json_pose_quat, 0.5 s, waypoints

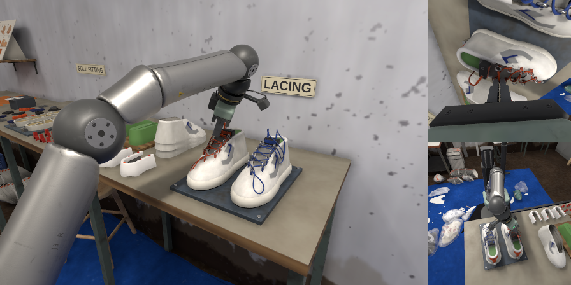R 658 37 137, 19 43 -88, -88 -31 -34, 3. Base. Camera 69 -349 374, 77 52 -36, 56 -83 0
{"arm": {"position": [0.658, 0.037, 0.137], "rotation": [0.238, -0.810, 0.535, 0.038], "gripper": 0.003}, "base": [0.000, 0.000, 0.000]}

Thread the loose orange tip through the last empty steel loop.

{"arm": {"position": [0.660, 0.033, 0.137], "rotation": [0.238, -0.809, 0.536, 0.037], "gripper": 0.000}, "base": [0.000, -0.001, 0.000]}
